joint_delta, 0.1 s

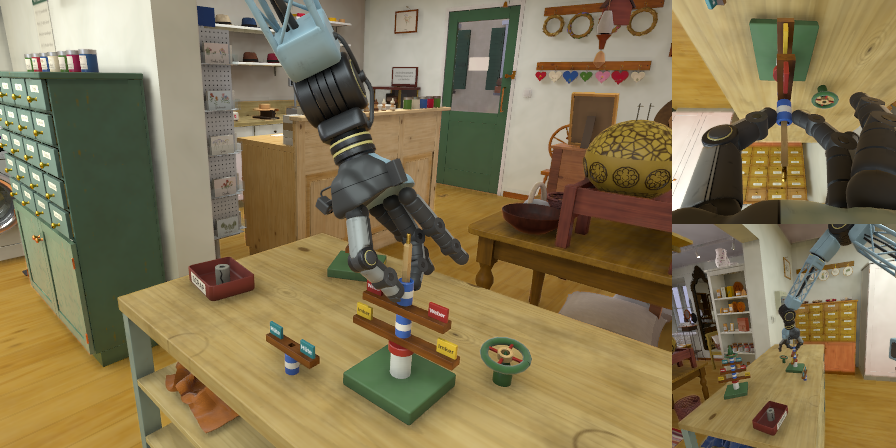R joints 59 41 18 107 -67 41 33, 467 -581 169, -17 -46 -87, 92 -40 3, 17, tips 0 -21 176, 30 94 176, 0 19 177, -30 102 174. Torso joints 633. Camera -91 -700 431, 89 34 -31, 37 -93 1

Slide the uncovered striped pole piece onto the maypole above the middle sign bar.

R498504496501494495506485t500507498i500500500m500490497r500506496
